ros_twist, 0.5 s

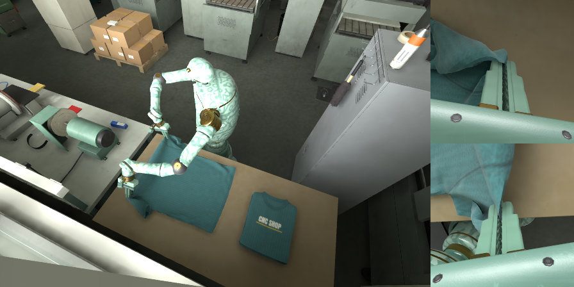R 376 85 103, -21 20 -96, 83 -48 -28, 3. L 606 510 101, 21 50 -84, 88 -47 -7, 3. Base. Camera 170 1025 1283, -9 -58 -81, -99 14 2

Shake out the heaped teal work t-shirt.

right_twist: {linear: {x: 0.060, y: -0.036, z: -0.071}, angular: {x: -0.04, y: 0.14, z: 0.01}}
right_gripper: {position: 0.003}
left_twist: {linear: {x: 0.060, y: -0.035, z: -0.071}, angular: {x: 0.00, y: -0.10, z: -0.02}}
left_gripper: {position: 0.000}
cmd_vel: {linear: {x: 0.000, y: 0.000}, angular: {z: 0.000}}
